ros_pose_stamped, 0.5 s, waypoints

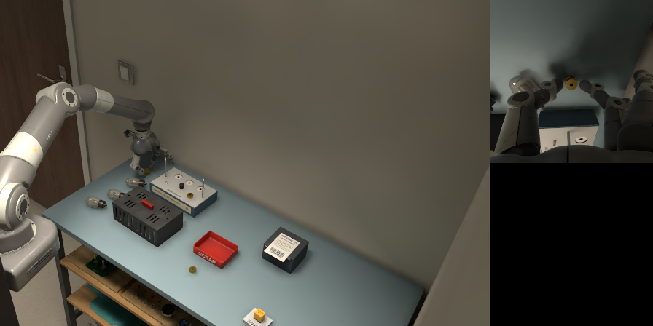R 788 14 36, 8 -2 -100, 96 -25 8, 30, tips 0 -27 176, 30 114 165, 0 26 178, -30 112 167. Base. Camera -629 -861 1272, 77 25 -58, 37 -93 9
pose: {position: {x: 0.7880, y: 0.0136, z: 0.0360}, orientation: {x: 0.791, y: 0.610, z: 0.024, w: 0.031}}
gripper: {position: 0.0297}
thumb: {thumb_x: 0.0000, thumb_y: -0.0274, thumb_z: 0.1756}
index: {index_x: 0.0303, index_y: 0.1136, index_z: 0.1655}
middle: {middle_x: 0.0000, middle_y: 0.0256, middle_z: 0.1782}
ring: {ring_x: -0.0303, ring_y: 0.1124, ring_z: 0.1668}
base: {forward: 0.0000, left: 0.0000, turn_left: 0.000}

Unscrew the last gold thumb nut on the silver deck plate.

pose: {position: {x: 0.7830, y: -0.0003, z: 0.1226}, orientation: {x: 0.798, y: 0.601, z: 0.021, w: 0.028}}
gripper: {position: 0.0308}
thumb: {thumb_x: 0.0000, thumb_y: -0.0276, thumb_z: 0.1755}
index: {index_x: 0.0303, index_y: 0.1244, index_z: 0.1576}
middle: {middle_x: 0.0000, middle_y: 0.0250, middle_z: 0.1782}
ring: {ring_x: -0.0303, ring_y: 0.1251, ring_z: 0.1566}
